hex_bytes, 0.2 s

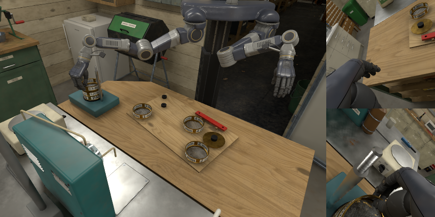R -404 582 931, -1 100 0, -44 -1 -90, 0, tips 16 40 124, 24 52 125, 6 51 125, -10 43 56, -22 42 51. L 560 524 868, 0 100 0, 27 0 96, 96, tips 15 12 123, 21 -106 124, 4 -106 125, -13 -107 122, -28 -104 102. Base. Camera 1593, 1 61 79, 100 -2 0

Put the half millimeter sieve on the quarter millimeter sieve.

8067F882C800800800FF3800800800800800800800800800800800800800800800800800800800800800000800800800800800800800800800800800800800800800800800800
